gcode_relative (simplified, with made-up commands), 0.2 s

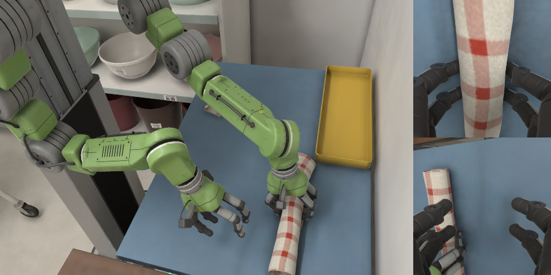R 448 -196 89, 42 0 -91, -91 0 -42, 69, tips 18 -42 147, 18 42 147, -18 43 147, -18 -42 147. L 583 -66 20, 19 0 -98, -98 -1 -19, 43, tips 18 30 147, 18 -30 147, -18 -29 147, -18 30 147. Base. Camera 625 -586 818, -31 63 -71, 94 33 -11

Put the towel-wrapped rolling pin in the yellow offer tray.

T1 G91 G1 X0.0 Y0.0 Z0.0 A0.0 B0.0 C0.0 S69.1
T2 G91 G1 X0.0 Y0.0 Z0.0 A0.0 B0.0 C0.0 S26.1
T2 M100 (thumb) 0.0 -4.8 0.1
T2 M100 (index) 0.0 2.9 0.3
T2 M100 (middle) 0.0 1.9 0.0
T2 M100 (ring) 0.0 -1.4 0.0
